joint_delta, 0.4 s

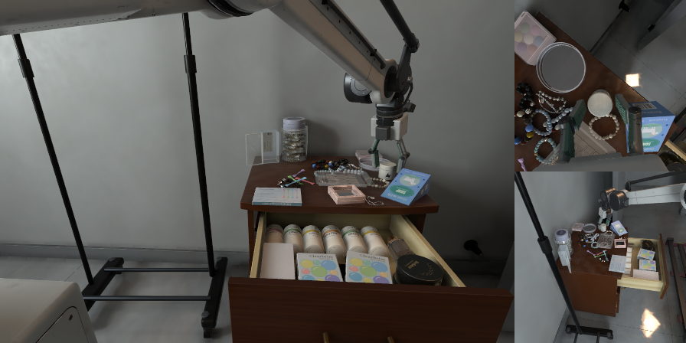R joints 41 78 111 0 75 0, 774 -650 174, 19 -17 -97, -66 -75 0, 58. Torso joints 94. Base. Camera 0 -345 441, 93 10 -35, 9 -100 -3

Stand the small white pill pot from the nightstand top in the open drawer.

R500503502500500500460 B500500500
